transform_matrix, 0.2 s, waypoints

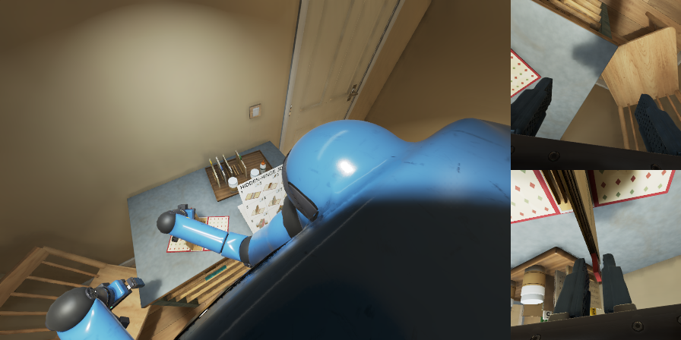R 560 -142 133, 39 -42 -82, 74 67 0, 18. L 432 191 202, 19 -1 -98, 5 100 0, 94. Base. Head -50 50. Camera 79 -58 902, 41 -49 -77, -77 -64 0
right matrix: -0.550 0.739 0.389 0.560 0.606 0.674 -0.424 -0.142 -0.575 0.003 -0.818 0.133; gripper: 0.018
left matrix: -0.980 0.049 0.194 0.432 0.047 0.999 -0.012 0.191 -0.195 -0.003 -0.981 0.202; gripper: 0.094
base: 0.000 0.000 0.000
head: -0.873 0.879

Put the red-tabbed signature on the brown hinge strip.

right matrix: -0.549 0.739 0.390 0.560 0.606 0.674 -0.424 -0.142 -0.576 0.003 -0.818 0.135; gripper: 0.021
left matrix: -0.980 0.049 0.194 0.432 0.047 0.999 -0.012 0.191 -0.194 -0.003 -0.981 0.202
